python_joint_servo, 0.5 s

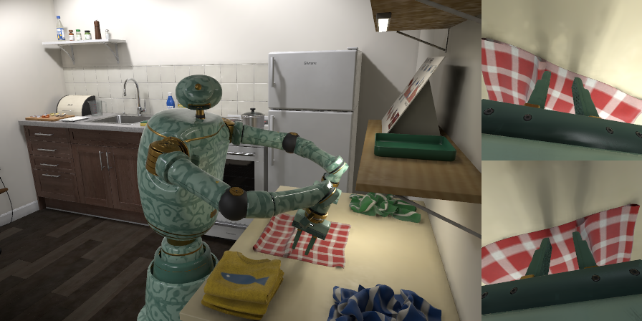R joints 87 23 -78 71 132 -127 2, 547 -149 798, -31 0 -95, -95 0 31, 34. L joints 93 23 -90 69 134 -117 -4, 553 150 798, -30 0 -95, 95 1 -30, 34. Torso joints 215. Base. Camera 739 -1175 1392, -35 90 -27, 93 36 -2
right.servo_j([1.510, 0.402, -1.367, 1.231, 2.303, -2.217, 0.039])
right.gripper.move(0.034)
left.servo_j([1.624, 0.401, -1.567, 1.209, 2.334, -2.038, -0.067])
left.gripper.move(0.034)
torso.move(0.215)
base.move(0.000, 0.000, 0.000)

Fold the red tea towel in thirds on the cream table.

right.servo_j([1.529, 0.320, -1.260, 1.055, 2.006, -2.096, -0.168])
right.gripper.move(0.037)
left.servo_j([1.640, 0.318, -1.485, 1.048, 2.087, -1.925, -0.218])
